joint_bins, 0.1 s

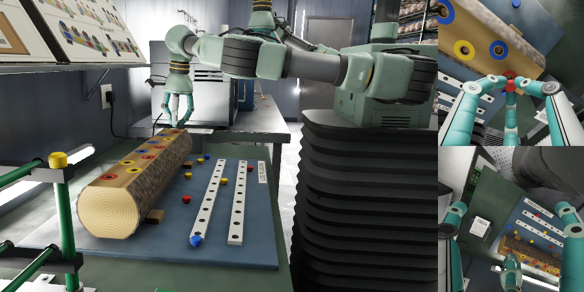R joints 118 31 -72 109 -110 142 123, 362 -125 338, 0 0 -100, 0 100 0, 142, tips 0 -82 147, 71 41 147, -71 41 147. L joints 96 7 -85 61 -128 114 -7, 614 13 148, 9 -4 -99, 91 -41 10, 15, tips 0 15 146, 14 -8 146, -14 -8 146. Torso joints 327. Base. Camera 392 957 331, 9 -96 -26, -100 -10 2

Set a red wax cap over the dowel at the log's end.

128 128 128 128 128 128 128 255 128 128 128 128 128 128 128 128 128 128 128 128 128 128 128 128 1 128 128 128 128 128 128 128 128 128 128 128 128 128
